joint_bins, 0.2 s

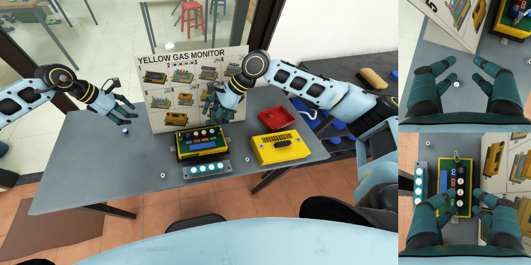R joints 68 55 -69 107 100 -74 45, 459 -122 129, -2 51 -86, 100 4 0, 29, tips 19 -23 131, 19 22 131, -19 22 131, -19 -22 131. L joints 82 55 -86 93 -76 64 -130, 536 170 121, 13 -47 -87, -96 -27 1, 28, tips 19 22 131, 19 -22 131, -19 -22 131, -19 23 131. Torso joints 683. Base. Head -11 56. Camera 123 -14 551, 55 -11 -83, -19 -98 0

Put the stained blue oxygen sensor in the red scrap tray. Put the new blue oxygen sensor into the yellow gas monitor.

137 96 114 116 123 123 121 65 128 128 128 128 128 128 128 128 128 128 128 128 119 128 125 116 126 122 119 64 128 128 128 128 128 128 128 128 128 128 128 128 128 128 128 128 128 128
